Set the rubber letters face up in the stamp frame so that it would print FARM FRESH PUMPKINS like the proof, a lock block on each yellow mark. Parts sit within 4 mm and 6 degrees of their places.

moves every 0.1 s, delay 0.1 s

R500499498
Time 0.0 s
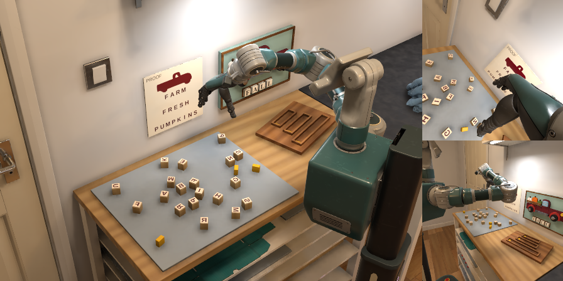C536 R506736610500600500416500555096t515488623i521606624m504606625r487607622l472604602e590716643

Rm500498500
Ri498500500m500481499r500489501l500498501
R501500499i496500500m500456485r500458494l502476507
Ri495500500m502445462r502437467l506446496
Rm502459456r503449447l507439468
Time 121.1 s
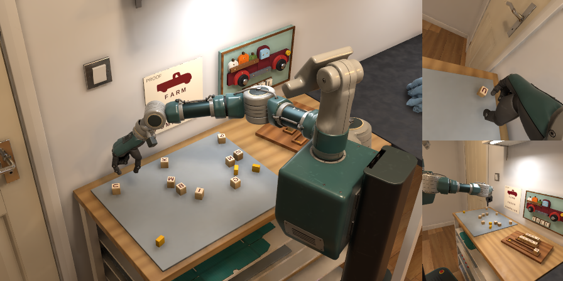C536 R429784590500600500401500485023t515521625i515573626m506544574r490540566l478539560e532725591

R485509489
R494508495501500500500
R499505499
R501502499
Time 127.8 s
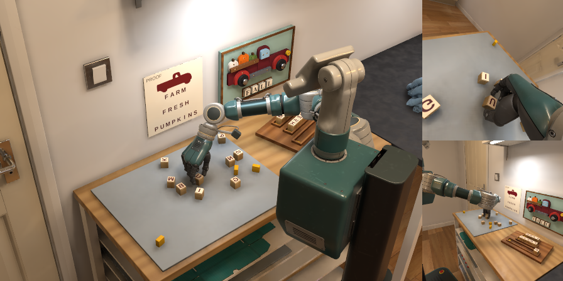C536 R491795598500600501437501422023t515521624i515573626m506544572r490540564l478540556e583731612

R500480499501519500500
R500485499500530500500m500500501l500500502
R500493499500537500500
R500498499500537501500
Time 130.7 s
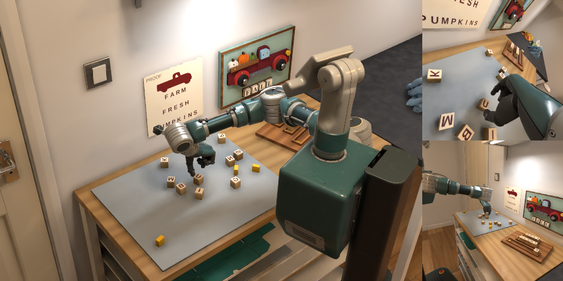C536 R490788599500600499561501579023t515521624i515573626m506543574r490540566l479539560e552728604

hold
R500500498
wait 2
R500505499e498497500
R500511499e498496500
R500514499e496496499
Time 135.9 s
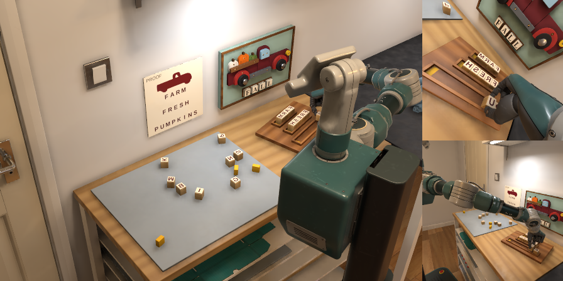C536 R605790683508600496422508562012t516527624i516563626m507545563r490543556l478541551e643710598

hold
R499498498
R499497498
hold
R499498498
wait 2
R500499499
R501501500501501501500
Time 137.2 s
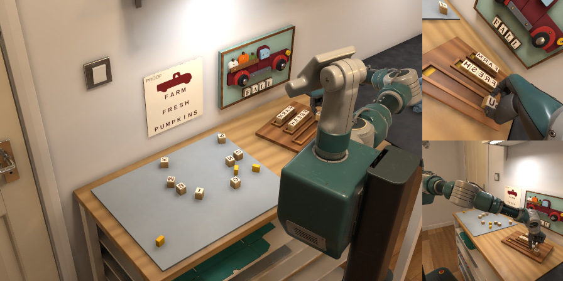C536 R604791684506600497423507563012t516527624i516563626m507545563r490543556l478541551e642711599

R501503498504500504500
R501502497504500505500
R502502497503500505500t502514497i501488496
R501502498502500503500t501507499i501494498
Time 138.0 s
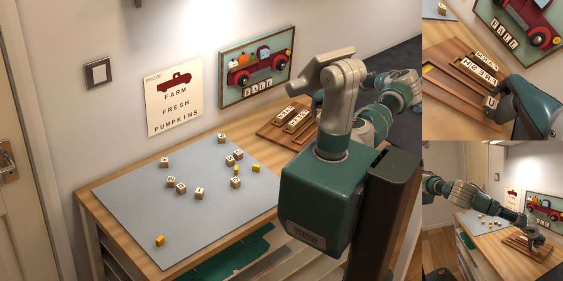C536 R605794684499600502423498564015t516525624i516564626m507545563r490543556l478541551e643711597

Rt500497500i499503500
Rt500494500i500508500m500499505r500500503l501498502
Rt500496500i500507500m500499506r500499504l500498505
Rt500499500m500500506r500498507l501498505
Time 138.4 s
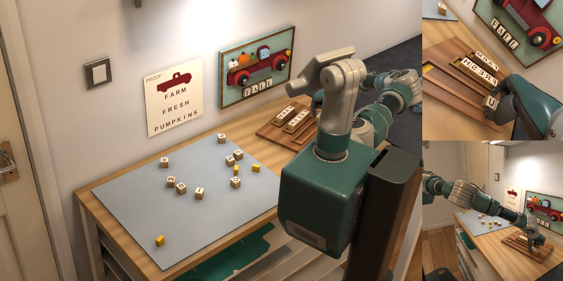C536 R605794684499600502423498564021t516521624i515570626m507544565r490543558l479540552e643711597

Rm499500506l500499503
R499493498m499500505r500500503l500500502
R499485498t499500500m500500504r500500502l500500502
R492478493500497500500r500500502
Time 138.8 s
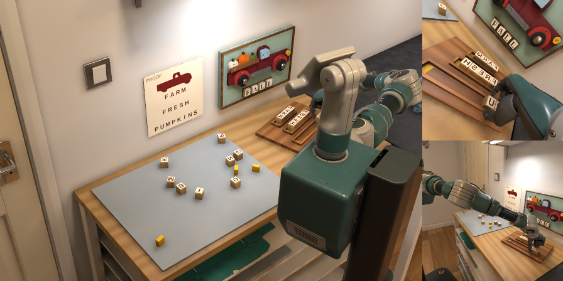C536 R605792685499600502423498564023t516521624i515573626m506543573r490541563l478539557e644710597

R481475485500491500500m500500501r500499502l501500502
R467480476500485500500
R454488468500479500500r500499501
R447495464500476500500l500500501
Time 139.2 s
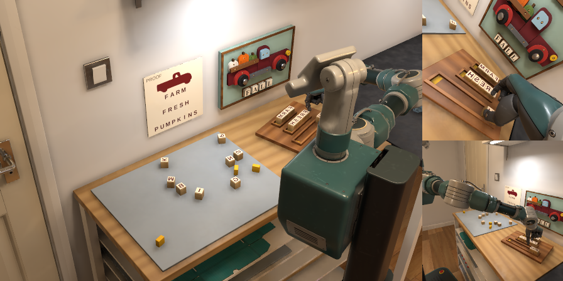C536 R595784678499600502414498551023t515520624i515573626m506543574r490540565l479539559e647709594

R445498463499475500500
R445499463499475500500
R445499462499475500500
R446499462500475500500
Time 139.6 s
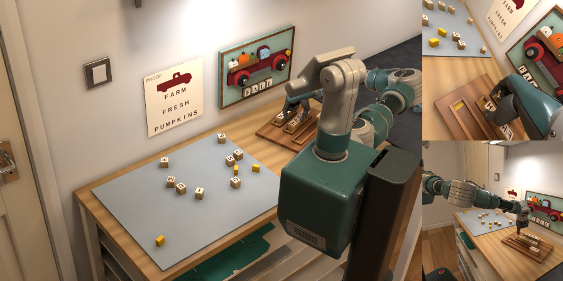C536 R571783663498600501401498516023t515520624i515573626m506543574r490540566l479539560e642710599

R446499463500476500500
R446500463500476500500
R446499463500475500500e467502520
R446499463500475499500
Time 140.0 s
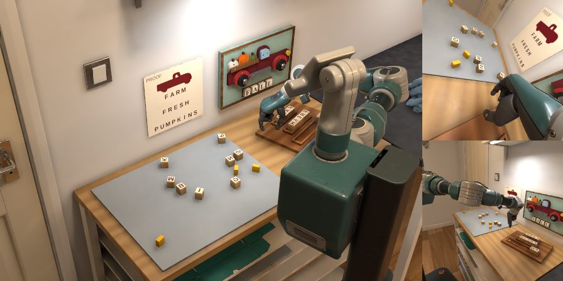C536 R548783647498600501402499479023t515520624i515573626m506543574r490540566l479539560e630711606

R446498463500475500500
R446500462499475500500
R446499463499476500500
R446499462500476500500e444503512
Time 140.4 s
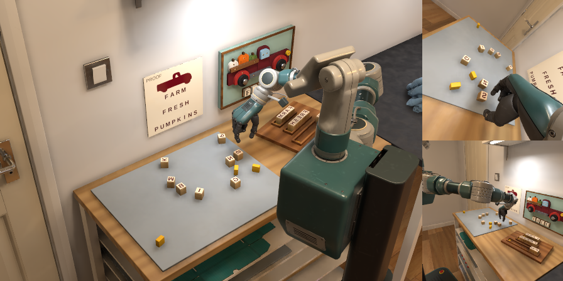C536 R525783632499600500417499445023t515520624i515573626m506543574r490540566l479539560e611713613

R446499463501475500500e440502508
R446498463501475500500e439504503
R447499462500476500500e434506499
R447499463500476500500e431506493
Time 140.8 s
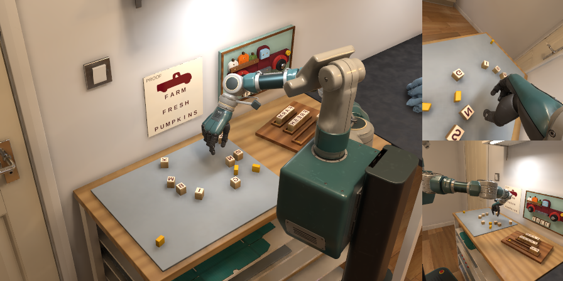C536 R501783617499600500442500419023t515520624i515573626m506543574r490540566l479539560e584714615

R447499463500476500500e428507486
R449499464500477500500
R454500467501479500500
R463503473501482500500
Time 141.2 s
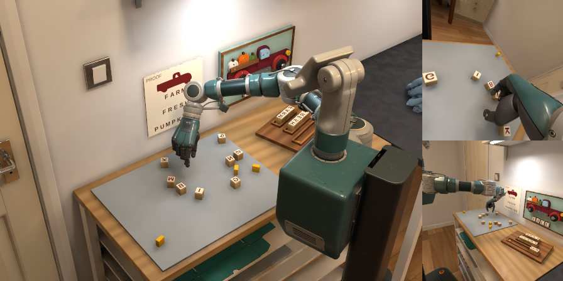C536 R479783602500600500473500404023t515520624i515573626m506543574r490540566l479539560e556717608

R471505479500486500500
R482508486500491500500
R492510492
R498508497
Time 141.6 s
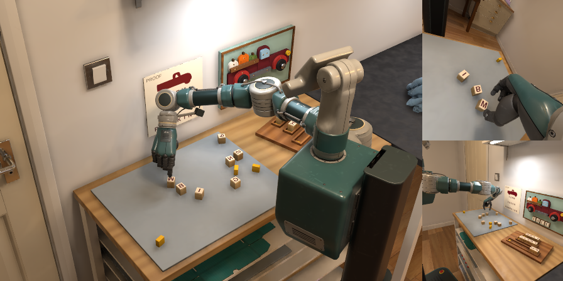C536 R467786595500600500491500400023t515520624i515573626m506543574r490540566l479539560e542721600

hold
hold
hold
hold
hold
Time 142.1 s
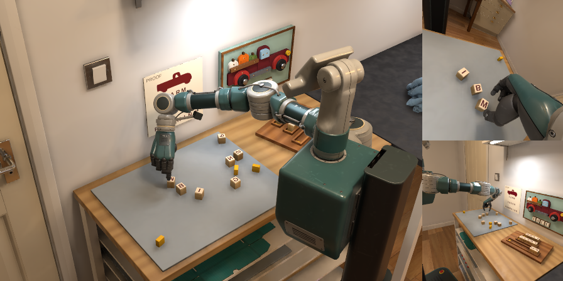C536 R467788595500600500491500400023t515520624i515573626m506543574r490540566l479539560e542721599

R502500499
hold
hold
hold
R502506499
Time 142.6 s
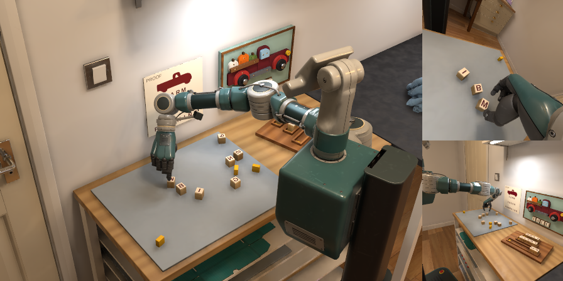C536 R467788595500600500491500400023t515520624i515573626m506543574r490540566l479539560e542721600

R502512499e497504496
R502516499
R501515499t500503500i499496500
R501513499t500505500i499494500
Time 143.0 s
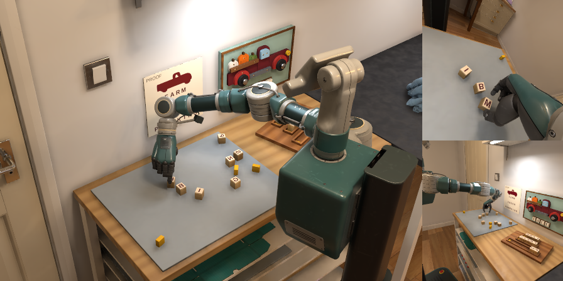C536 R468793595500600500491500400023t515520624i515573626m506543574r490540566l479539560e541724598

R501508499i500494500
R501504499t500504500i500493500
Rt500504500i500493500
Rt500504500i500493500
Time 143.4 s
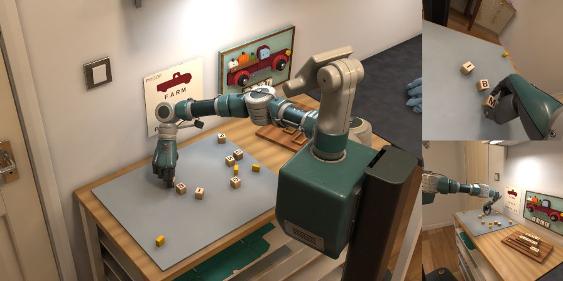C536 R468797595500600500491500400014t515526624i515566626m506543574r490540566l479539560e541725598

Rt500501500i500496499
Rt501507498i502491497m500500499r500500499l500500499
Rt501513496i502487495m500500497r500500497l501500497
R501498498t501516496i502486496
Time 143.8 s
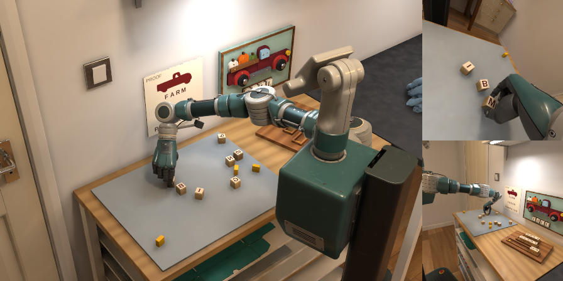C536 R468796595500600500491500400012t515526624i516562626m506544574r490540566l479539559e541725598

R501490498i502486496m500500497r500500497l501501497
R501481499m500500497r500500497l501500497
R503474500501501500500m500500497r500500497
R508472503500504500500i502486495m500500497r500500497l500500498
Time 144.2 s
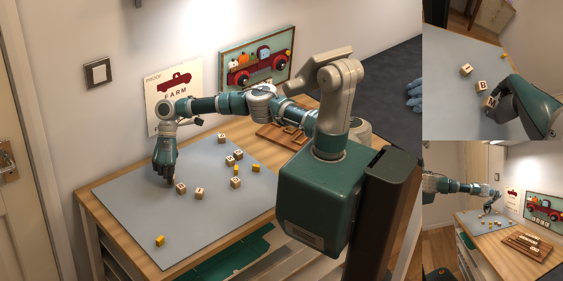C536 R468791596500600500491500400012t515527624i515562626m506544570r490540561l479539555e543722600

R524474514500512500500e536482525
R541480525501519500500t502515496m500500497r500501497l500501498e556483533
R553488532501523500500e569487531
R556494533501525500500e572491523
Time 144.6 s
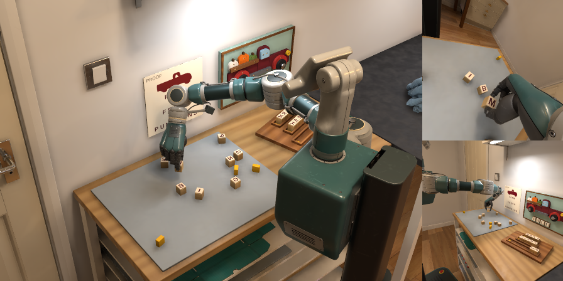C536 R480782603500600502471501404012t515527624i515562625m506544566r491540558l479540553e566715612

R555497534501526500500m500500497r499501499l500501499e570493515
R555499533501526499500e567495508
R556500534501526499500e565496502
R556500534501526499500m500501499r500501499l500501499e562496497
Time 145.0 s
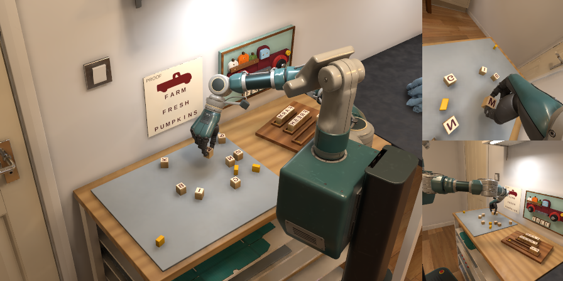C536 R505781618501600503437503422012t515527624i515562625m506544563r490541557l479541552e596712615

R556500534501526499500e557496493
R555499534500526499500
R555499534501526499500r500502499
R555500534501526499500
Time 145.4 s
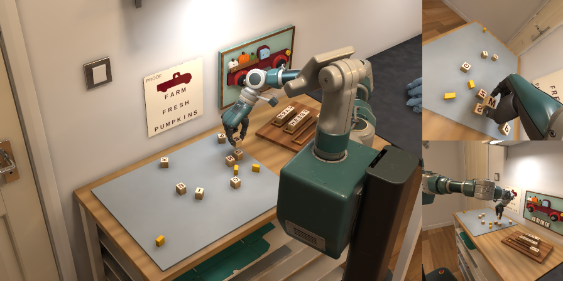C536 R529781633503600502412504452012t515527624i515562625m506545563r490542556l478542551e620711610

R556500534501525498500
R556499535500525498500
R555499535501526499500
R555499534501526499500
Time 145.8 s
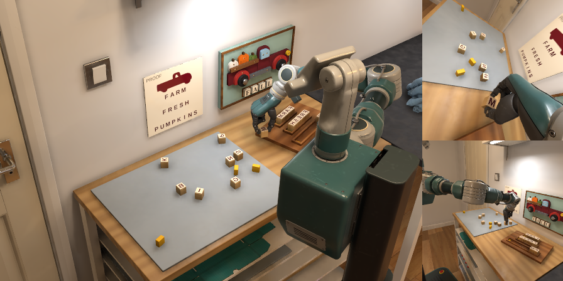C536 R553781648506600501401506488012t515527624i515562625m506545563r490543556l478542551e636710602

R556499534500526498500
R555499534500526498500
R555499534501526498500
R555500534501525498500e510501491
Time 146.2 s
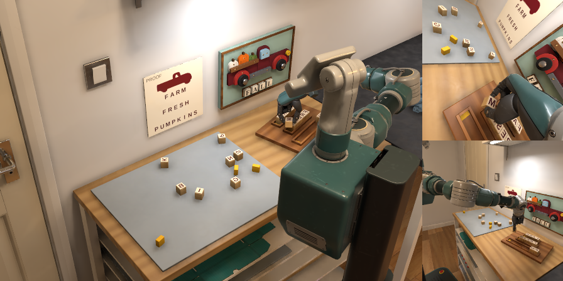C536 R577781663508600498404508527012t515527624i515562625m506545563r490543556l478542551e645709596

R551501531500523499500e505502495
R544504527500521499500e501502498
R531512519500515499500
R518519510501509499500
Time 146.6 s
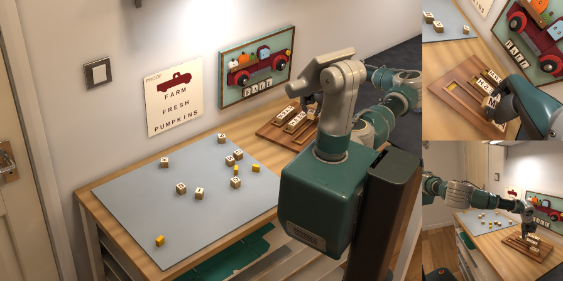C536 R598783676508600495418510556012t515527624i515562625m506545563r490543556l478542551e646710595

R508518504
R503513500
R499506498500500500500
R499501498
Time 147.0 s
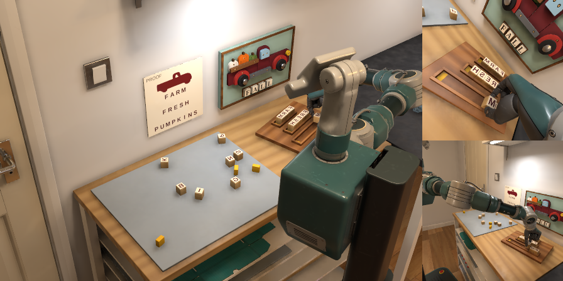C536 R601790678508600495421510560012t515527624i515562625m506545563r490543556l478542551e645710596

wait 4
R499498498
hold
hold
hold
R500500499
R500501500500501501500
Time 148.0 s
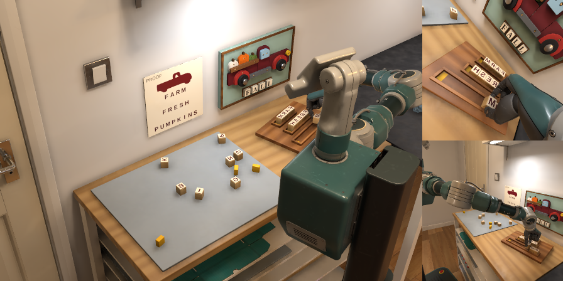C536 R601790678508600495421510561012t515527624i515562625m506545563r490543556l478542551e645710596

R500502502500502501500
R500503502
R499504501
R500504499502500502500
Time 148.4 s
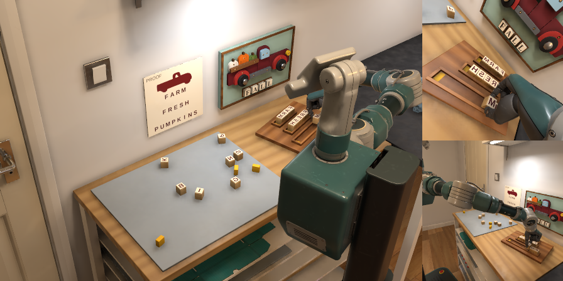C536 R601792680507600494422509562012t515527624i515562625m506545563r490543556l478542551e643711597

R501503498504500504500
R502502497504500505500
R502501497503500504500t501513497i502489497
R501501498502500503500t501505499i501495499
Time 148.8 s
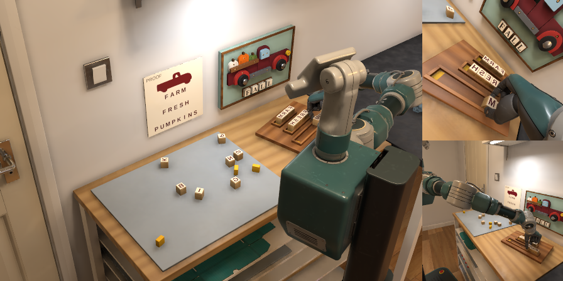C536 R601793680502600499422502562012t515526624i515562625m506545563r490543556l478542551e645711596

Rt500499500i500501500
R500500498t500499500
Rt500498500i500502500
Rt500498500i500502500
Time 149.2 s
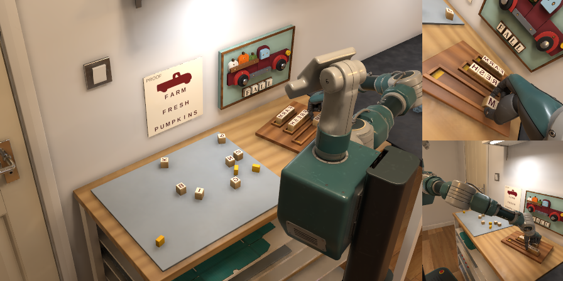C536 R601794680500600500422500562015t515525624i515564626m506545563r490543556l478542551e645711596

Rt500496500i500505500m500500501
Rt500495500i500508500m500500502r500499502l500499501
Rt500497500m500498507r500498506l501498505
Rt500499500m500499508r500498504l500498504
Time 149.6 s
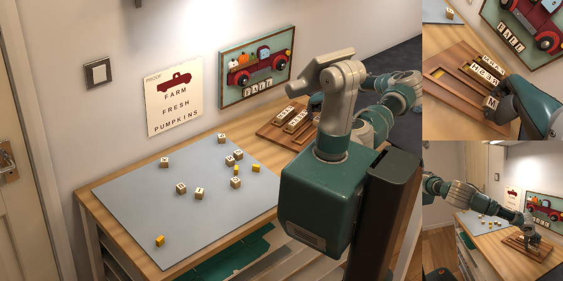C536 R601794680500600500422500562022t515520624i515570626m506545564r490543557l478541551e645711596

R500498498t500501500m500499507r500498506l501499506
R500491498m500500505r500499505l500499504
R499482498r500499505l501499504
R492477489501497499500r500500502l500500502
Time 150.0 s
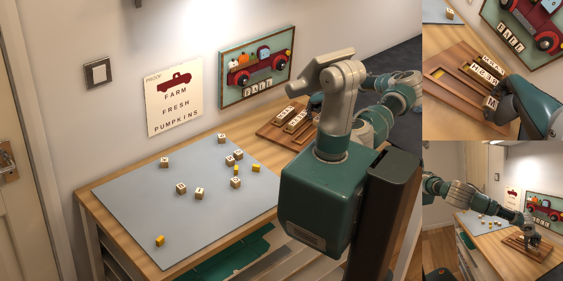C536 R601792680500600500422500562022t515521624i515573626m506543573r490540564l479539558e646710595

R483476477502493498500r500500501
R471482467503488498500
R461490462504485498500
R453496463504484498500
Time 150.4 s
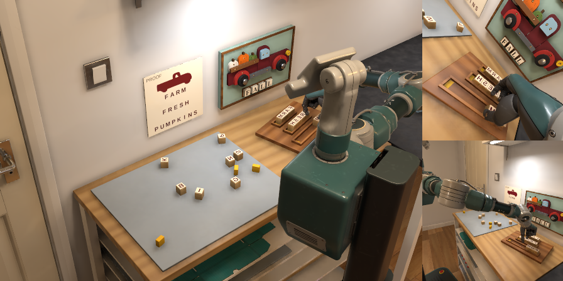C536 R592784670503600504414500552022t515521624i515573626m506543574r490540566l478539560e652708590

R449499467504484498500
R446500471505483498500
R443500475505483498500
R440499480505484499500
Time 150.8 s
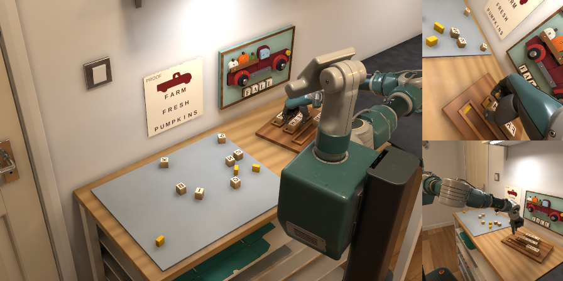C536 R570784657504599512404500529022t515521624i515573626m506543574r490540566l478539560e647709594

R437499484505484499500
R433500489505483500500e460507527
R430499493505483500500
R431499498505485500500e448503527
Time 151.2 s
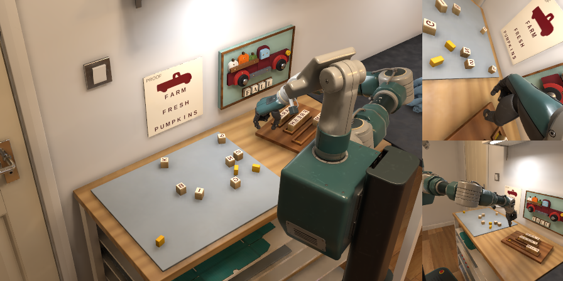C536 R543783653501598520400500505022t515521624i515573626m506543574r490540566l478539560e631712605

R435500501505486501500e447501522
R444500504505488501500
R455506502504491501500
R471508501502494501500
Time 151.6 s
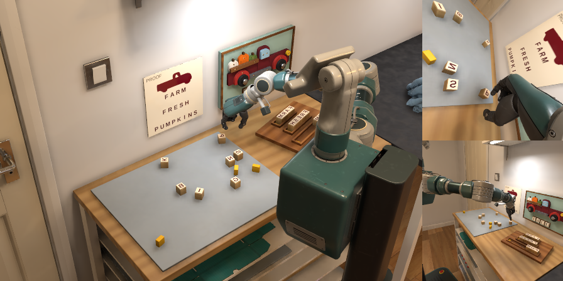C536 R516784654497597526401501485022t515521624i515573626m506543574r490540566l478539560e610713613

R487510500
R497507500501499500500
hold
R500499498
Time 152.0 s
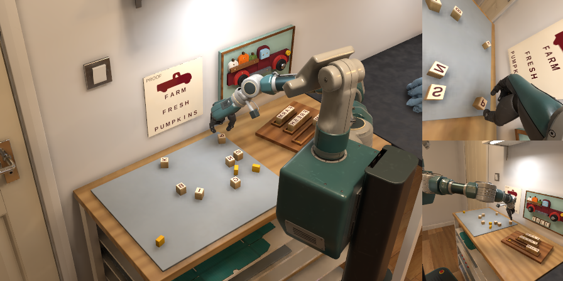C536 R510788655496596527402501481022t515521624i515573626m506543574r490540566l478539560e606715614

hold
hold
R501503498500501500500
R501509498
R501514498500501500500
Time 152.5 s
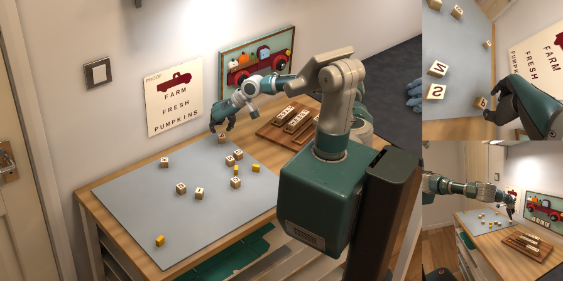C536 R511789655496596527402501482022t515521624i515573626m506543574r490540566l478539560e606716614

R500515498t500502500i500497500
R500513498t500505500i500494500
R500509498
R501504498t500505500i500494500
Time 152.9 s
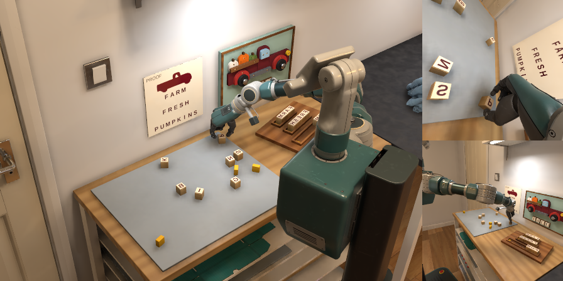C536 R510795655496596527401501483018t515524624i516569626m506543574r490540566l478539560e604718614

Rt500504500i500494500
Rt500504500i500494500
R500500499t500501500i500497499
Rt500507498i501492497m500500499r500500499l500500499
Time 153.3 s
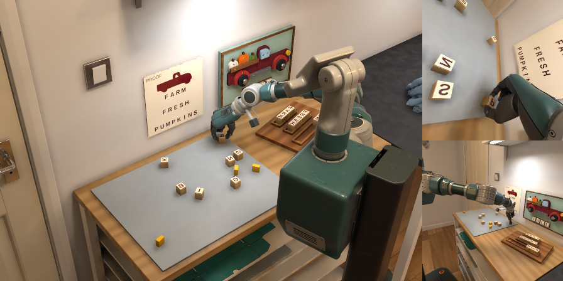C536 R511796655496596527401501483013t515526625i515565626m506543574r490540566l478539560e604718614

Rt501513497i502488496m500500497r500500497l501500497
Rt501515496i502486496
Rt501515496m500500497r500500497l501501497
Rt501515496m500500497r500500497l501500498
R501499498m500500497l500500498
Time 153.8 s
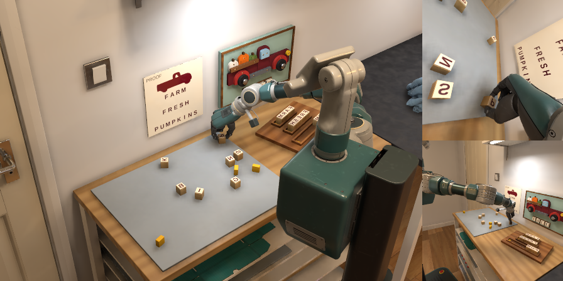C536 R511796655496596527401501483011t515528624i516563625m507543570r490540562l479540556e604718614

Rm500500497r500500497l500500498
hold
Rm500500497r500501497l500501498
hold
R500496499m500500497l500501498
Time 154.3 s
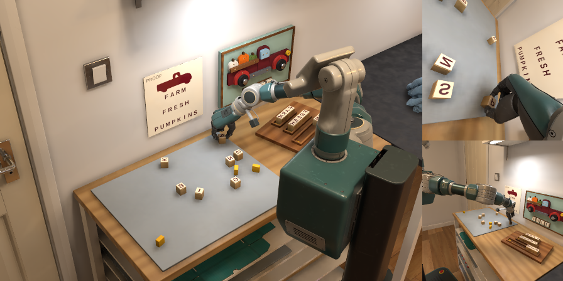C536 R511796655496596527401501483011t515528624i516564625m507543566r491541558l479540553e604718614

R500488499m500501498r499501498l500501498
R499478497
R498472494500499500500
R492472487500494500500m500501499r500502499e502490500
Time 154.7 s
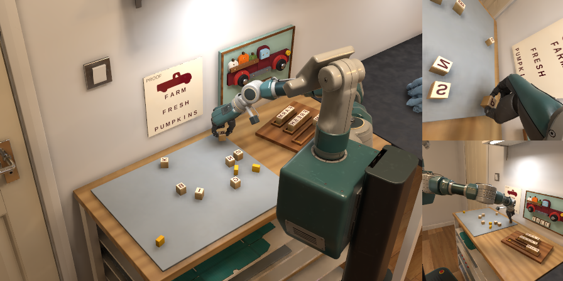C536 R510790655496596527402501483011t515528624i516564625m507544563r490542556l478541551e606716614

R480476472500486500500e491494502
R469482458500479500500e482497503
R464490450500475500500
R463496448500474500500
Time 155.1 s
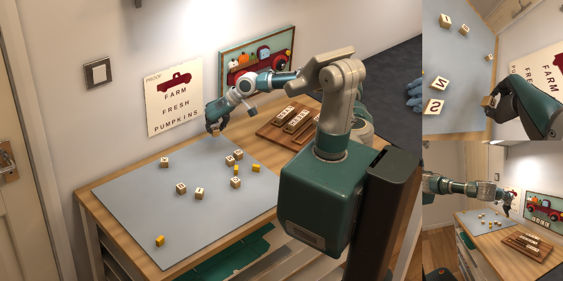C536 R501781642489596526408501461012t515528624i516564625m507545563r490543556l478542551e600714615

R463501447500474500500
R465505450500475500500e464510499
R469511456500477500500e464511497
R476517466500482500500e468512496
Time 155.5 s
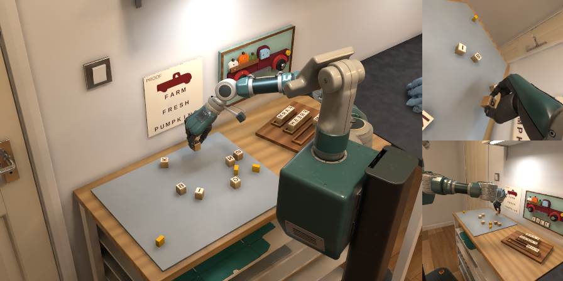C536 R485783621481596521429501429012t515528624i516564625m507545563r490543556l478542551e585718615

R487524480500490500500
R495525491
R500520497
R501513499500500500500
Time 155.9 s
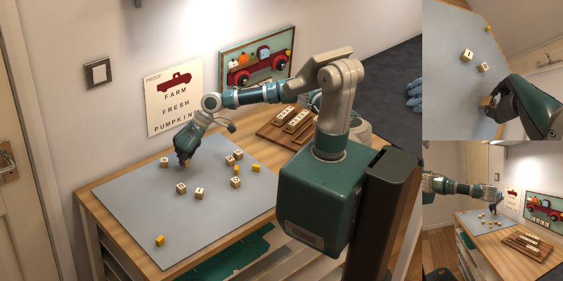C536 R479793614478596518439501421012t515528624i516564625m507545563r490543556l478542551e579723614

hold
R500501498
hold
hold
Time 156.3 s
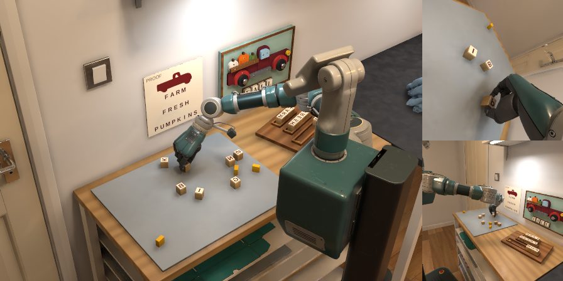C536 R479795614478596518439501421012t515528624i516564625m507545563r490543556l478542551e579724614

R500500499
R500502499
R500504499
R501504499
R501503498t501509498i501491498
